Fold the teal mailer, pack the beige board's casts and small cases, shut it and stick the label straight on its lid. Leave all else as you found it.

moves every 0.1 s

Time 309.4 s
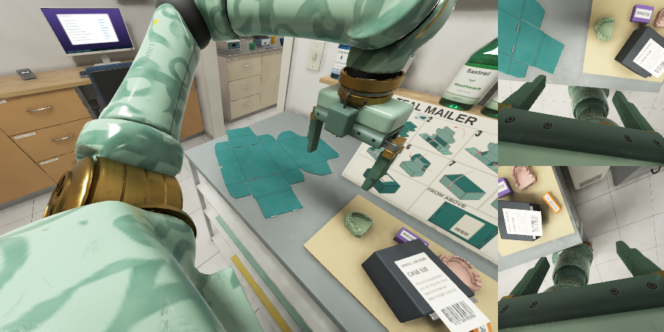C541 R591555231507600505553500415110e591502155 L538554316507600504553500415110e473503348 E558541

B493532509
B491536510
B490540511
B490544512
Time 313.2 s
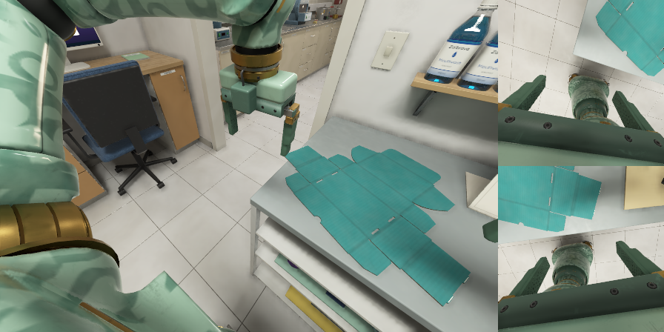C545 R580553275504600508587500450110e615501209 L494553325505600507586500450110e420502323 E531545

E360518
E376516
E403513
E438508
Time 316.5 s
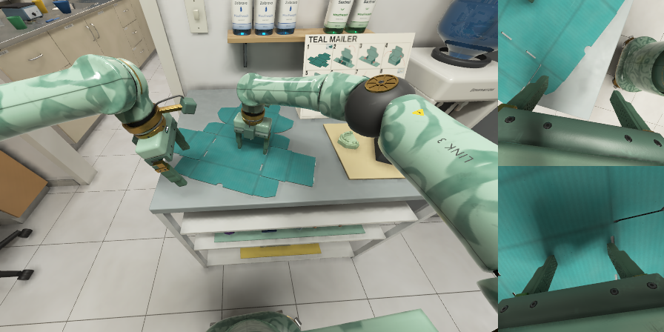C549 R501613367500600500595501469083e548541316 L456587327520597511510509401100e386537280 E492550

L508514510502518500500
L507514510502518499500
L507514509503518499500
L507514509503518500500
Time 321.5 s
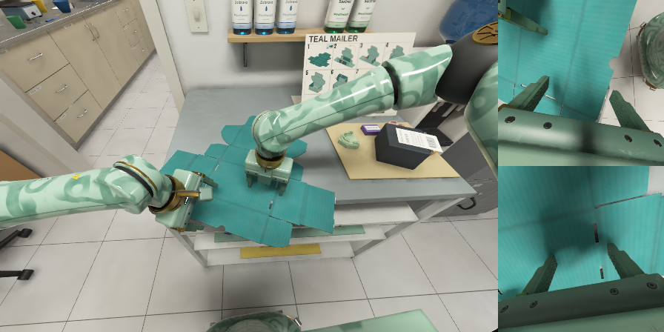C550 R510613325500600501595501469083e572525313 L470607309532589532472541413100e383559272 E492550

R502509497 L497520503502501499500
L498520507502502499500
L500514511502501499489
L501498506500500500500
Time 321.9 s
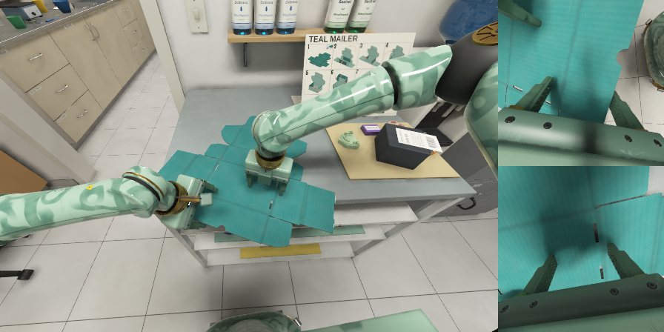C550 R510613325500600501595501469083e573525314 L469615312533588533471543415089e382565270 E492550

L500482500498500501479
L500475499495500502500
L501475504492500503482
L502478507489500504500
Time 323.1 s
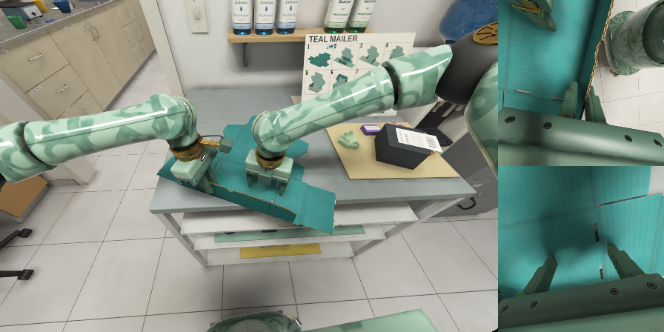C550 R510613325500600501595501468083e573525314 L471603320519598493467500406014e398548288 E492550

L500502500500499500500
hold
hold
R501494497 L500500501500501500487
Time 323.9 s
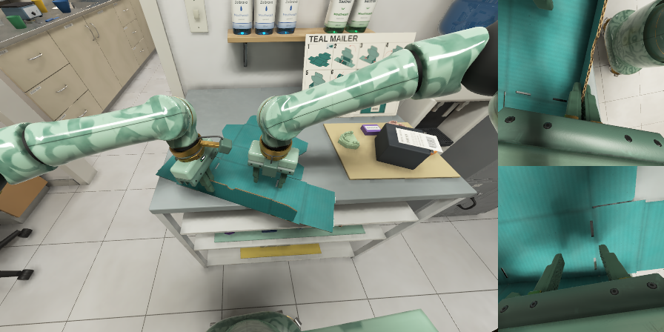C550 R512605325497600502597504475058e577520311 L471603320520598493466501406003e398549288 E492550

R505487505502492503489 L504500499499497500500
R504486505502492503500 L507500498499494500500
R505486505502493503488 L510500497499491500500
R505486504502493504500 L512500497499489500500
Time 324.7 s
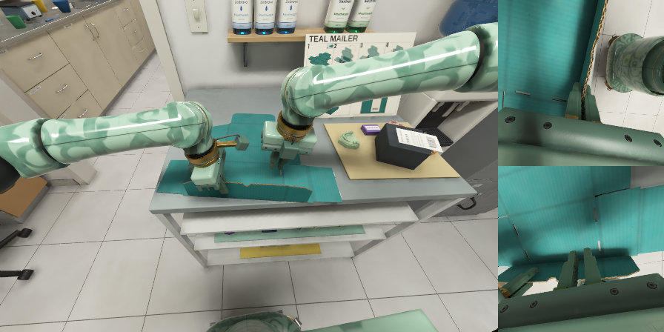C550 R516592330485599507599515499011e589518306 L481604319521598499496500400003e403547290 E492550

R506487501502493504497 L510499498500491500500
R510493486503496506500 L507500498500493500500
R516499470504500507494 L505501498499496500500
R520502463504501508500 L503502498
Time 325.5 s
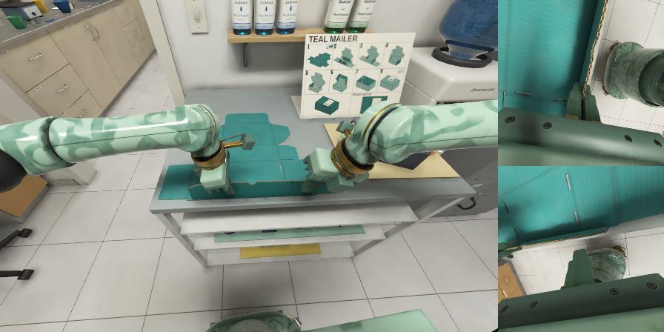C550 R534596313468593516595531505000e617527287 L484604319521598502505501400003e405546292 E492550

R518532507
R509521520
R501507529
R492501531
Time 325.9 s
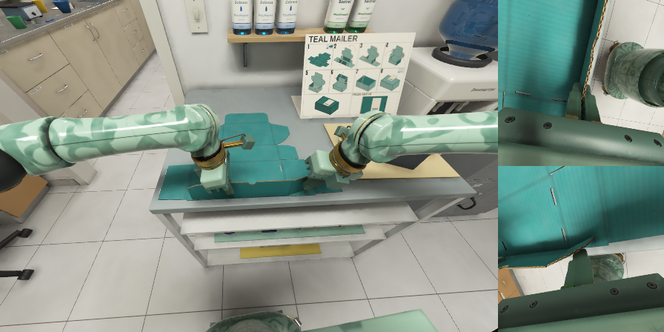C550 R536603322469594515595531505000e618532287 L484604319521598502505501400003e405546292 E492550

R484499529
R477499522e475493524
R471499514e473492524
R468499504
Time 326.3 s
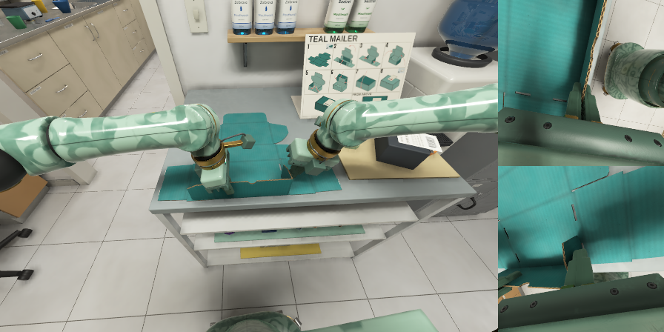C550 R526603330469594515595530505000e608529297 L484604319521598502506501400003e405546292 E492550

R468500494
R473500483
R479499477
R488499484
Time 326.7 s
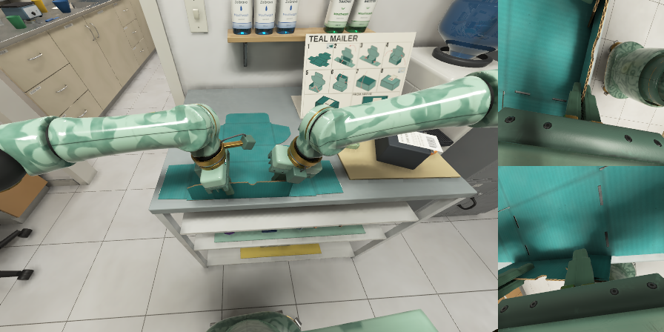C550 R515603324469594516595531505000e599528303 L484604318521598501504501400003e405546292 E492550

R496498494
R499486502
R499475507
R500481506
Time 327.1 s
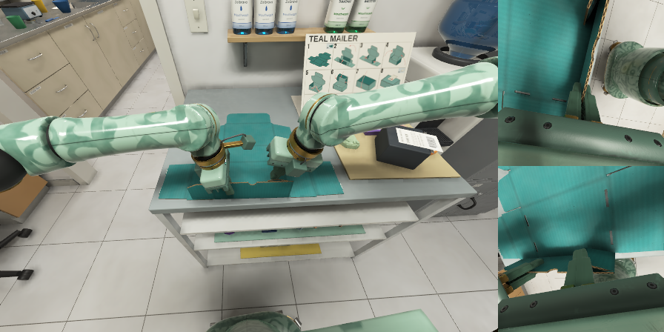C550 R514596325469594516595531505000e599524303 L484604318521598501504500400003e405546292 E492550

R501493502
hold
R500500500
R502499503500500501526
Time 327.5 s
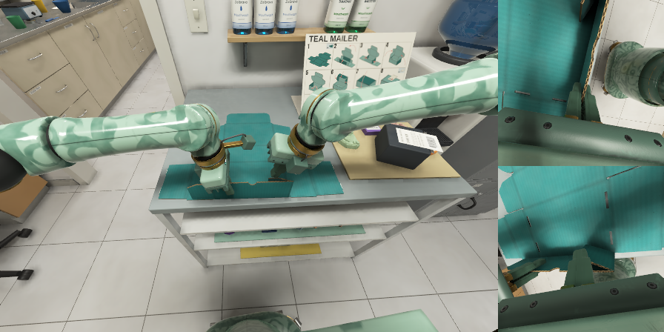C550 R514595325469594516595531505000e599524303 L484604318521598501504500400003e405546292 E492550

R510494519497500506500 L500502500
R521490535494499510538 L499500501500500500500
R525487543493498513500 L498497501500500497500
R524486544493498513512 L497495500500500495500
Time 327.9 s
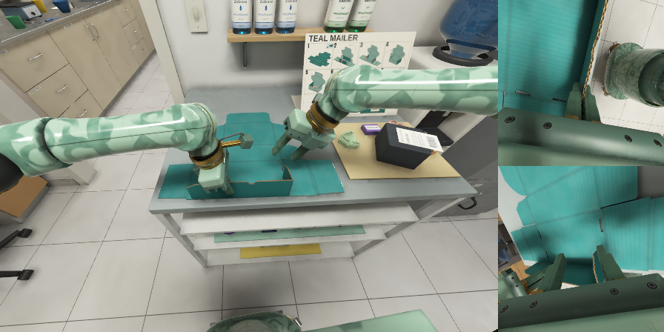C550 R523590340454588507589546503062e606529298 L483603318524597502504501400003e404546291 E492550

R526493543495498509500 L496495499500499493500
R529502542496498506503 L497494500500499493500
R529513539496498503500 L498494500500500493500
R526523534497498500500 L498495500500500493500
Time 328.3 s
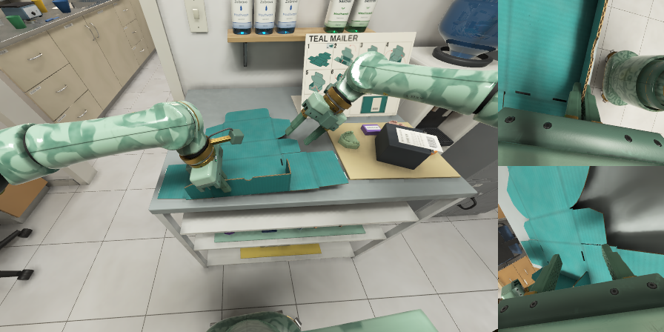C550 R536593359446584499584554503066e606535300 L482600318533595502504501400003e399548288 E492550

R514536522 L498497500500500495500
R500545509500500499500e487519508 L499499499
R484531501e486511509
R474509498501500500488e487503508 L501501499499500499500
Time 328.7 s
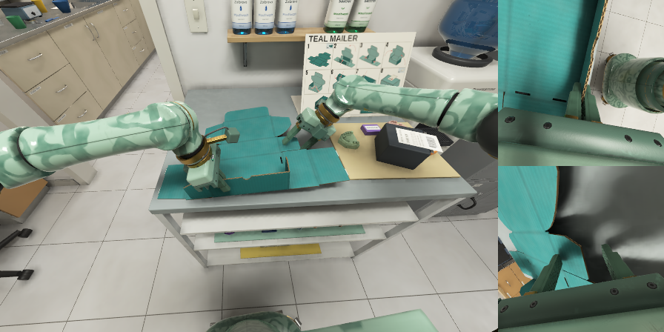C550 R533607363447585498585553503066e599543304 L482600318534594503504501400003e397549287 E492550

R480492498501500501500e493496505 L502504499499500503500
R491481499500500501489 L504507499499500507500
R490483499500500495500 L506508499499500509500
R481489499501500487495 L504507499499501509500
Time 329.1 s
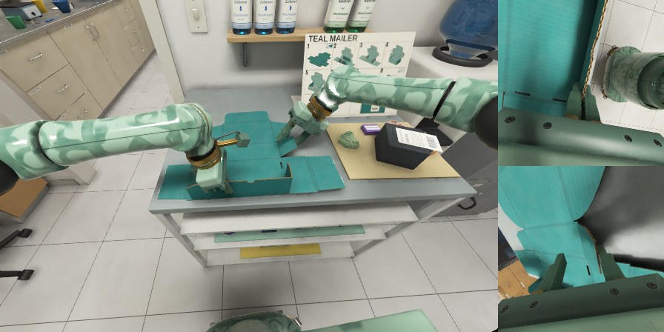C550 R527601363451587498587549503046e596539306 L484603318524597502505501400003e402547290 E492550

R475494499501500484500 L501506499499501506500
R474498499501500484500 L500505499
R475504498501500485500
R476509498501500487500
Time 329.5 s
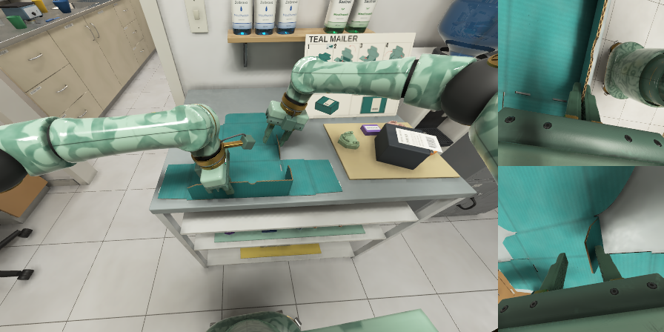C550 R516602362473596499596527503046e582532312 L484604319521598502505501400003e405546292 E492550

R478513499501500489500
R480517499500500490500
R485521499500500491500
R491521500501500493500
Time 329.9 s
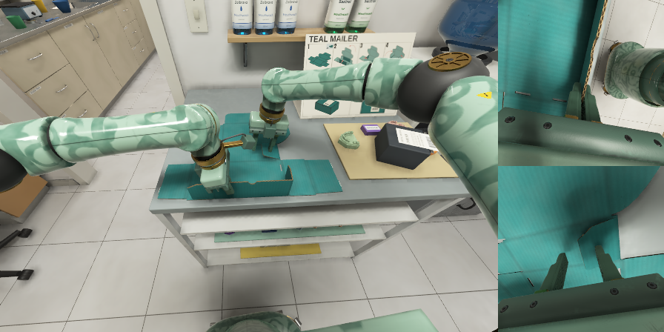C550 R508610362488599499599512504046e567533315 L484604319521598502505501400003e406546292 E492550

R496514500
R500502500500500499500
R506491500498500499497
R514479500497500499489
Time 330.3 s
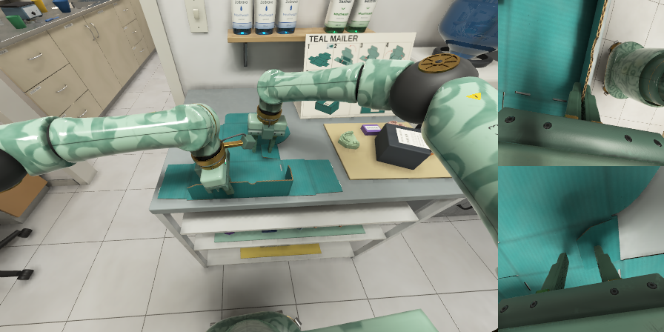C550 R510609362491600498600509503035e564534316 L484604319521598501505500400003e406546292 E492550

R523478501497500497500e510485498
R528487501497499495486e508488498
R528499503495499494500
R524507505492500494495
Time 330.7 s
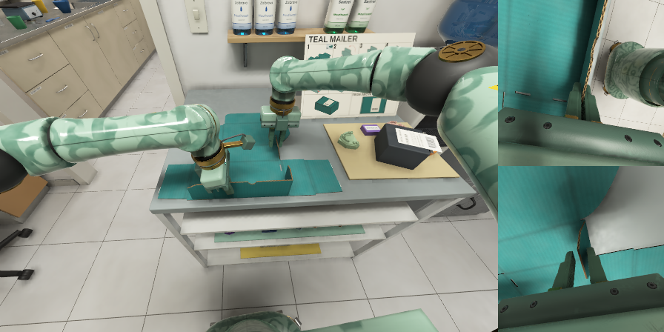C550 R521605363498600491600502504016e567530315 L484604319521598502505501400003e405547292 E492550

R515509508490500496500
R507507511488500498500e469529503
R503506510488500499500e459534500
R502505504493500500500
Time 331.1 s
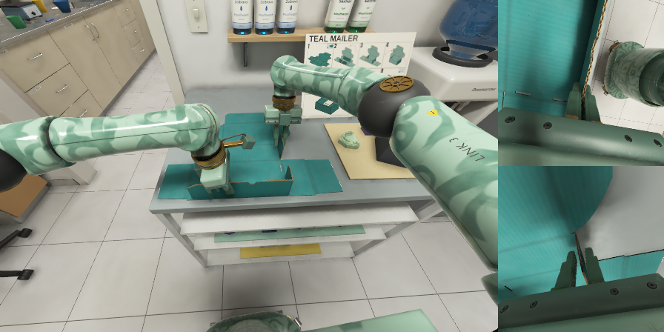C550 R525608367501597475600500503016e555541316 L484604318521598501505500400003e406546292 E492550

R500502500498500500500
hold
hold
hold
hold
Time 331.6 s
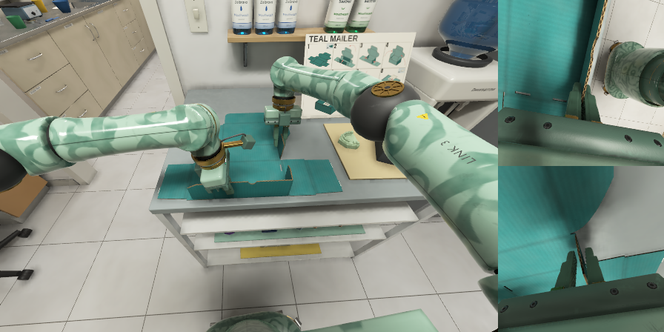C550 R525608367501597474600500504016e552543316 L484604319521598502505501400003e405546292 E492550

R498499503500499500484
R497499504500498500500
hold
R500500501501500500500
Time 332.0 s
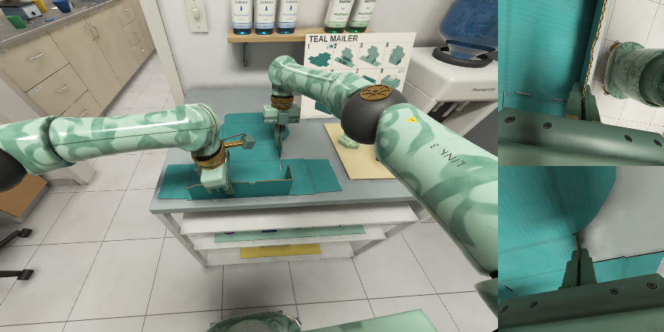C550 R524608368501597474600500505002e548544315 L484604319521598502505501400003e406546292 E492550

R501498500506500500500e528491503
R501495499511500500500
R501493497514500501500
R501492496516500501500
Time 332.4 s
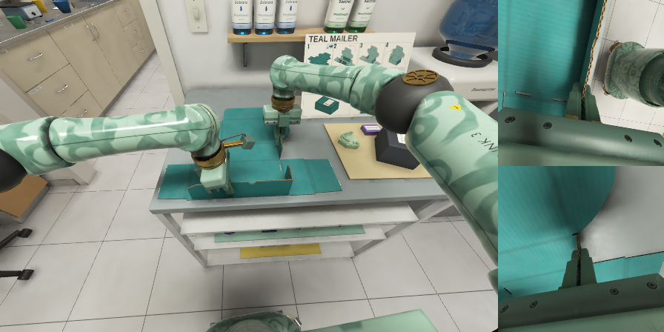C550 R524607367501599488600499505002e563538316 L484604319521598502505501400003e405546292 E492550

R501491495517500501500
R501492494518500502500
R501493494518499502500
R501493493518499501500
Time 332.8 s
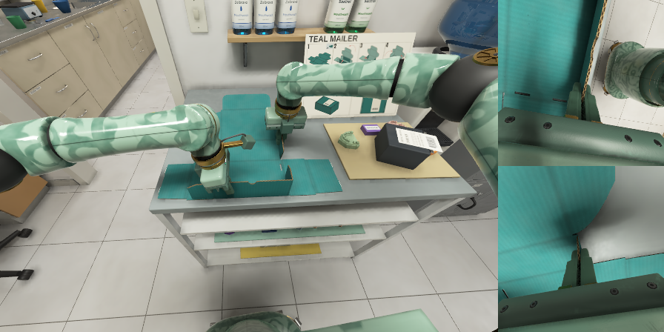C550 R524603365499599515600500505002e578531313 L484604319521598502504501400003e405546292 E492550

R501493493518500501500
R500494492517499501500
R500494492517499501500
R500495491517499501500
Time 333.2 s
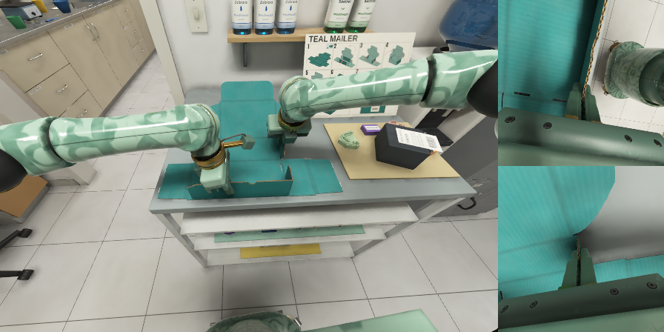C550 R524600362499591542600500504002e587527310 L484604319521598501504500400003e405546292 E492550

R500496491517499501500e511497495
R500497491517499501500
R500497490517499501500
R500498490517499501500
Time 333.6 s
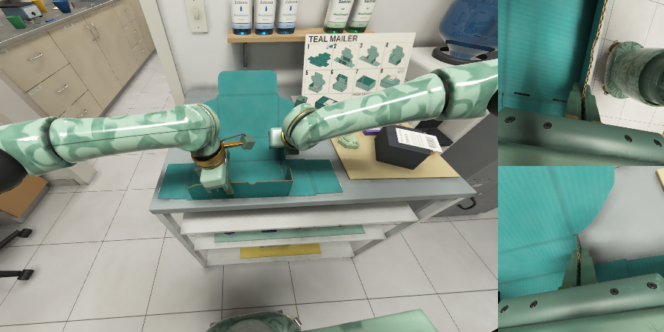C550 R525599358497576565600500504002e590528308 L484604319521598501504500400003e405546292 E492550

R500498490517499500500
R499499490517499500500
R499500491514499501500
R499500494507499500500
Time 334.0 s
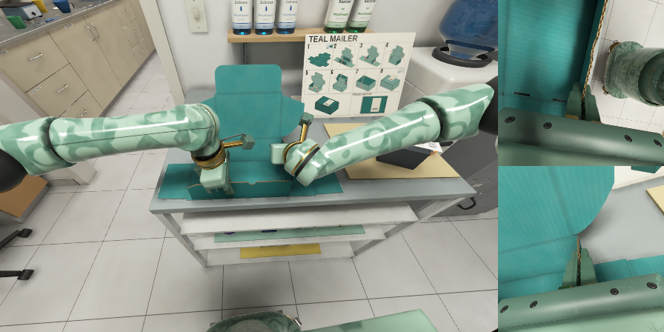C550 R525598354496557582600500504002e591535309 L484604318521598501504500400003e405546292 E492550

R499500497501499500500
hold
hold
R499503494498499499506
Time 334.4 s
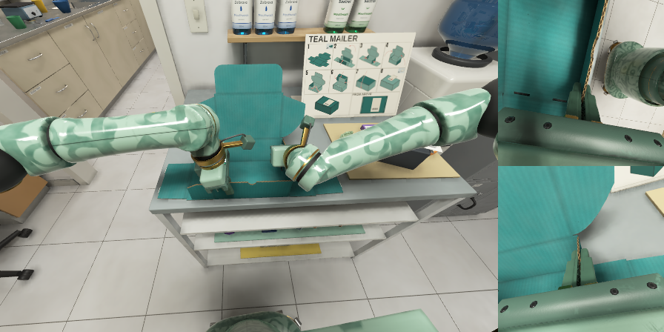C550 R525598354496555583600500504002e591536309 L484604318521598501504500400003e405546292 E492550

R500506489496499499500
R500509486495499500500
R499510487495499500500
R499513489495499499500
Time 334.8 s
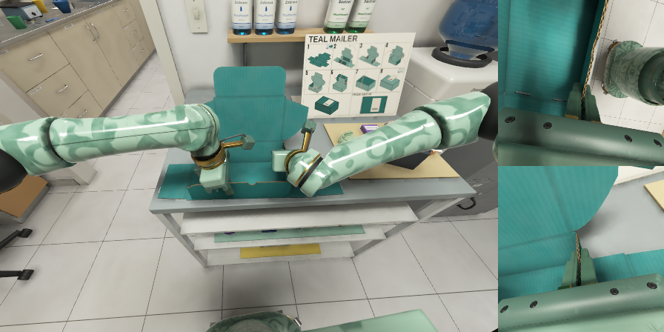C550 R525600350496558581600501504003e592537309 L484604318521598501503500400003e405547292 E492550

R499515491495499499500
R499513494
hold
hold
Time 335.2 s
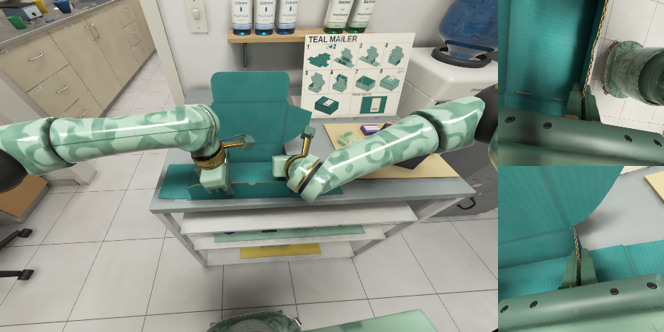C549 R525603347496560580600500504003e592538309 L484604319521598501504500400003e405547292 E492550

hold
hold
R500508501
R500509501
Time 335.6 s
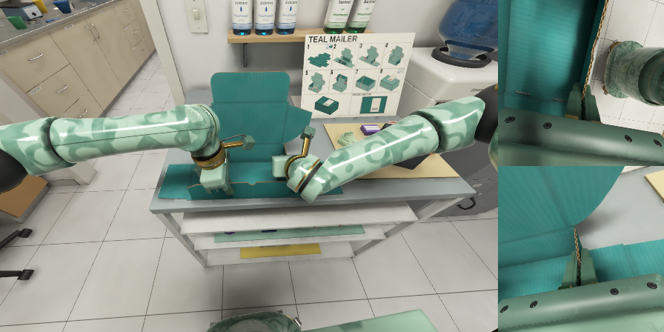C549 R526603347496560580600500505003e592538309 L484604319521598501504500400003e405547292 E492550

R499509502
R499509502
R500509502 L501503501500500500500
R500509502
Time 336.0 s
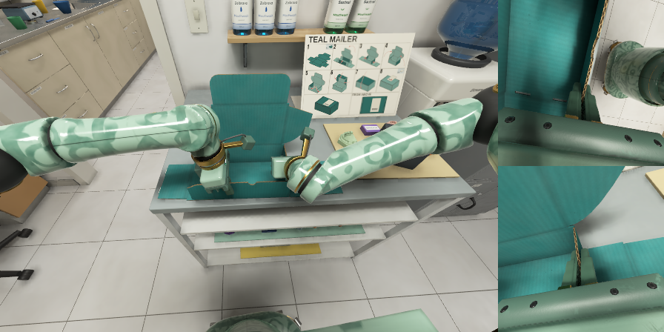C549 R525604347496561579600500505003e592539309 L484604319521598501504500400003e405547292 E492550

hold
hold
L500501501
hold
hold
R500508503
L500500501
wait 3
L500500501500500500517
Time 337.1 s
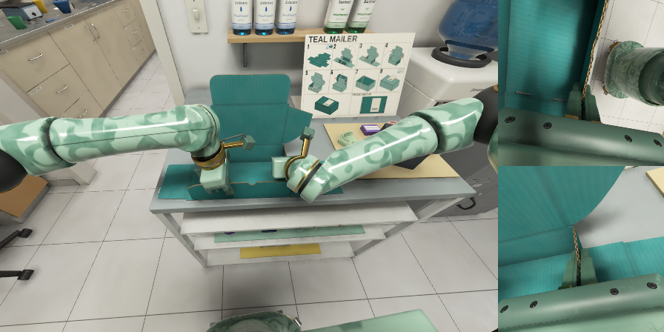C549 R525604347496561579600500505003e592539309 L484604319521598501504500400003e405547292 E492550

R500510503
hold
hold
L499499501
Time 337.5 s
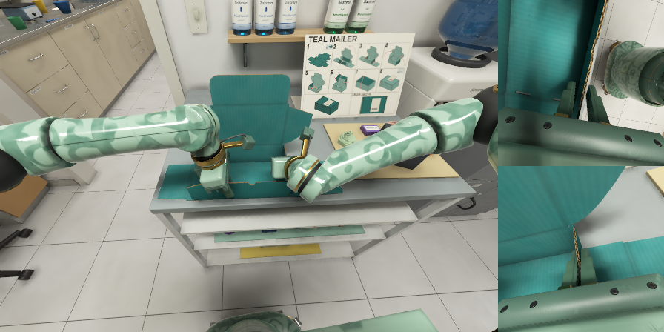C549 R525604347496562579600500505003e592539309 L484604319521598501504501400020e405547292 E492550

L496489501
L493479501
L491475501
L491476500500498500493
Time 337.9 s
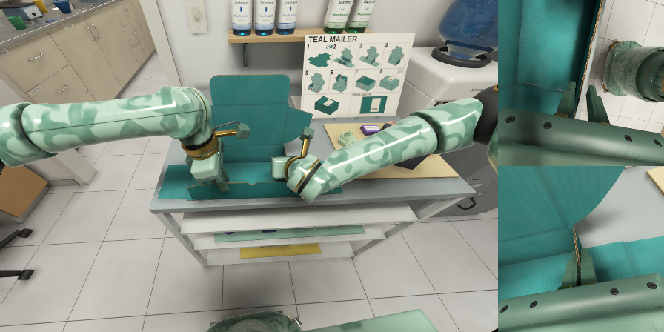C549 R525604347496562579600500505003e592539309 L481595318521598502504501400020e403541291 E492550

R500510503 L490484495501492498500
L488492491502485495495
L487496489503483494500
L485498489503483494494
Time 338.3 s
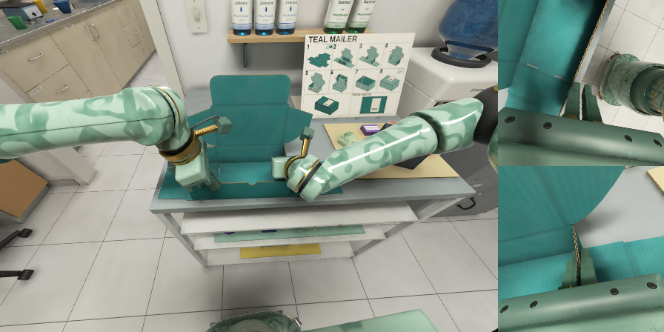C549 R525604347496562579600500505003e592539309 L476591314527596511526504404000e394538286 E492550

L476504489503484495500
L469513492502487496500
L470527499501493497500
L476534508500496499500
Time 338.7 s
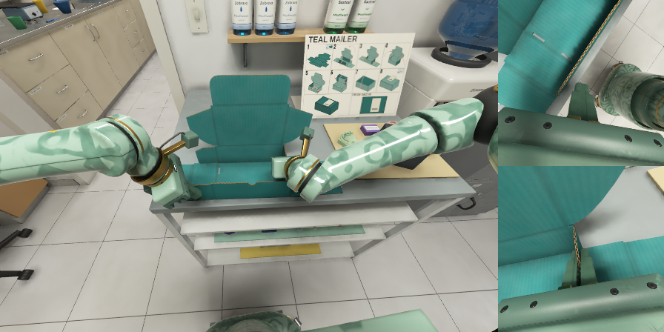C549 R525604347496562579600500505003e592539309 L463599311530594519542505409000e381544275 E492550

L486523517497492499500
L495508522495486497500
L500501521494483497500
L501500518494482497500
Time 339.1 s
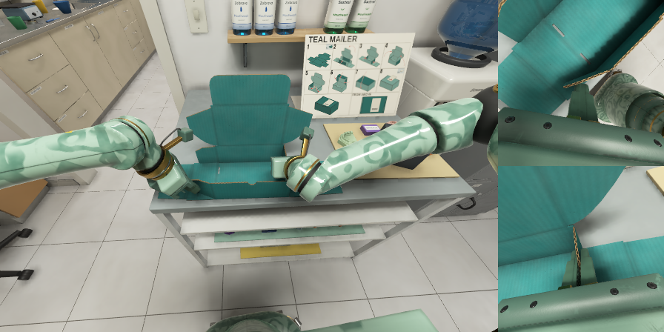C549 R525604347496562578600500505003e592539309 L461603320530594518560496420000e381547275 E492550

L503500517494482497500
L506501516494482497500
L508501514495482497500
L510500513495482497500
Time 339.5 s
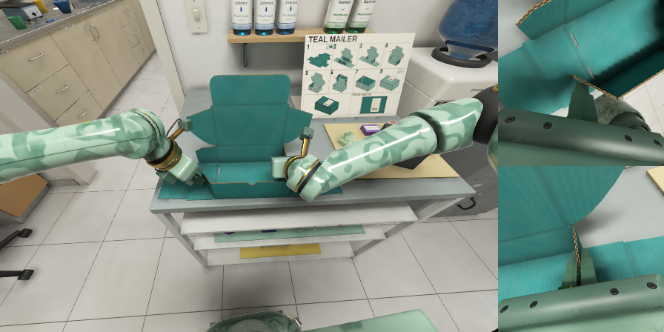C549 R525604347496562578600500505003e592539309 L464603326529594519579487441000e385546279 E492550

L511500512494483497500
L513500510494483496500
L514500507495482496500
L514501505495482497500
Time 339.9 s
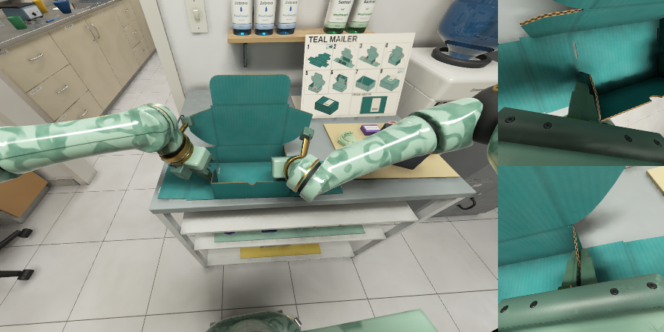C549 R525604347496562578600500505003e592539309 L469603329530594519591478466000e390545283 E492550

L515501503494483497500
L516500501494483497500
L515500499494482496500
L516500495495483496500
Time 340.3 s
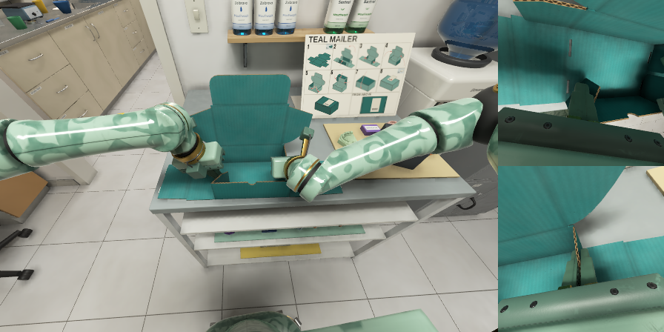C549 R525604347496562578600500505003e592539309 L476603329530594519595471494000e395544287 E492550

L520501485496488498500
L521501480497493499500
L513502486
L504498497
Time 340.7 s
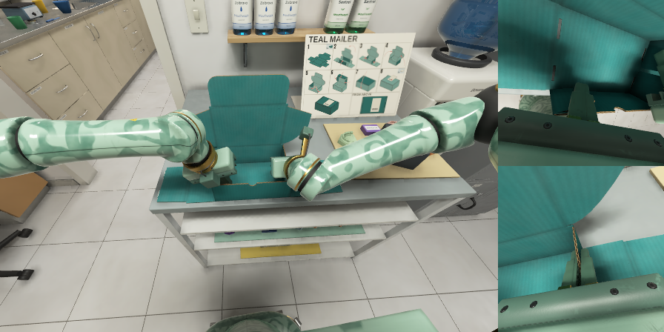C549 R525604347495562578600501506003e592538309 L483602323530594519595469504000e399543289 E492550

L501485505
L500475509
L500483507
hold
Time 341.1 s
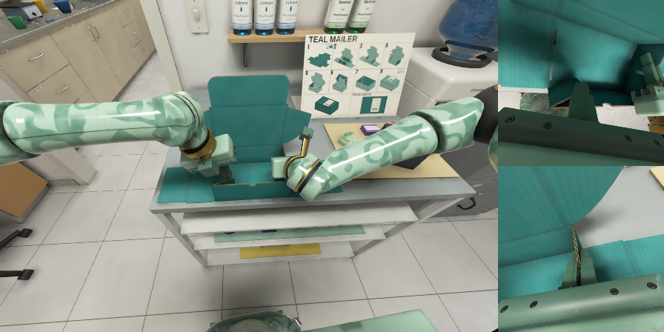C549 R525605347495562578600501506003e592539309 L483595325530594518595469503000e400539290 E492550

L500500501
R503510503
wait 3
L500501501
L500502502
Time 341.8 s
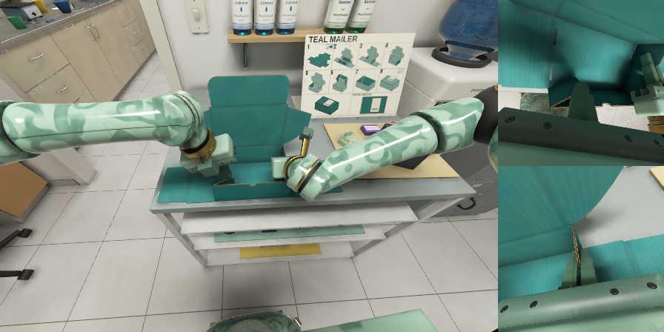C549 R525605347495562578600501506003e592539309 L483595325530594518595469503000e400538290 E492550

hold
hold
L499500501500499499500
L493491504500498493500
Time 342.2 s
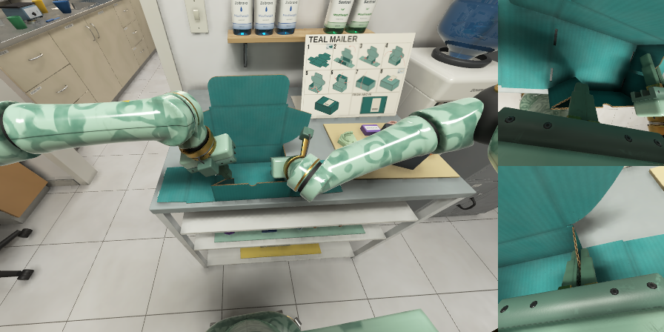C549 R525605347495562578600501506003e592539309 L483595326530593519595469504000e399539289 E492550

L484483507500497486500
L472489514499498483500
L463500520497501483500
L458505524497502483500
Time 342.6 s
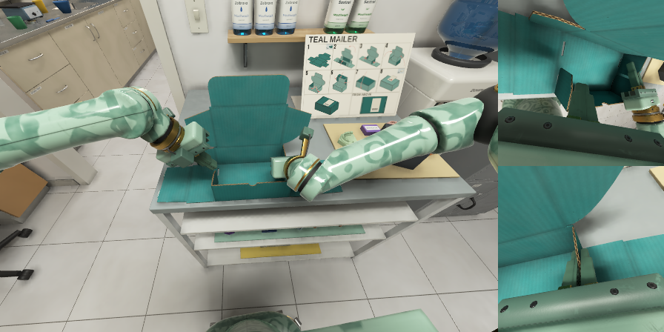C549 R525605347495562578600501506003e592539309 L471591331551584517585448506000e385545279 E492550

L458507525497502483500
L462513525497503484500
L467519527497504485500
L475523532497504486500
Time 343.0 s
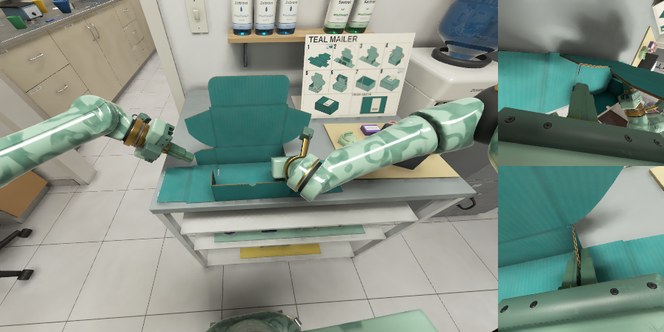C549 R525605347495562578600501506003e592539309 L454596341571569510569428505000e381556272 E492550

L485523534498504489500
L509517529499502494500
L530509519500500500500
R503509503 L526504502503496506500
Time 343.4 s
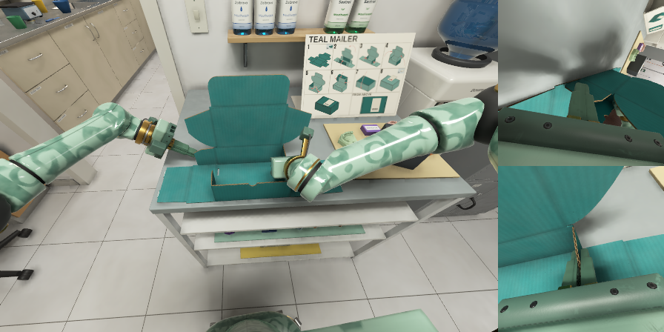C549 R525605347495562578600501506003e592539309 L456603353579561506561421505000e393563281 E492550

L512501488507491510500
L504500483509490511500e472486481
L506500484509491511500
L508500487509491511500
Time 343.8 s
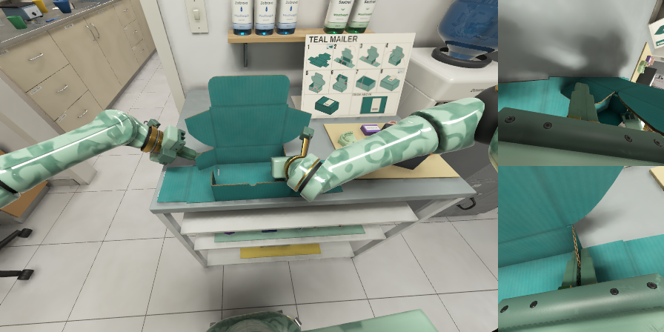C549 R525604347495562578600501506003e592539309 L459604347566571525572431506000e384558274 E492550

R503510503 L509500488509492511500
L510500490508493511500
R503510503 L511501491508494512500
L513501493508495513500
